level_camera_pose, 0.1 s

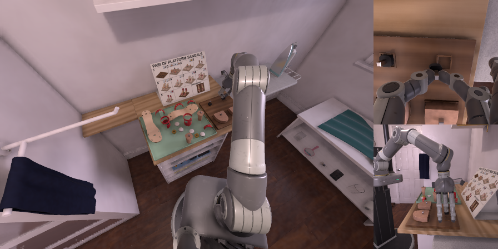R 281 684 738, -6 100 7, 91 3 42, 3, tips 0 -13 175, 30 99 175, 0 13 178, -30 94 176. Camera 757, 0 82 57, 100 0 0
R570671435494600507591503542003t500500500i500500500m500500500r500500500

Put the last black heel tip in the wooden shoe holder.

R573674438492599509591503542000t500508496m500485494
